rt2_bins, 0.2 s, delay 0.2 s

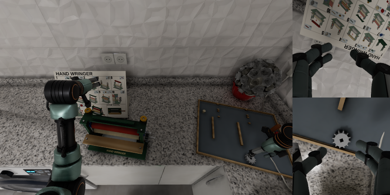R 355 -537 87, 0 0 -100, 10 -99 0, 55, tips 0 -37 145, 12 35 147, -12 35 146. L 589 262 323, 78 8 -62, -27 94 -21, 34, tips 0 26 145, 12 -25 147, -12 -25 147. Base. Head 0 49. Camera 131 -2 757, 66 0 -75, 0 -100 0

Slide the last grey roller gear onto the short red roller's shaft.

0 128 128 109 128 129 128 142 128 128 128 128 128 128 128 128 128 128 128 128 128 128 128 186 128 128 128 128 128 128 128 128 128 128 128 128 128 128
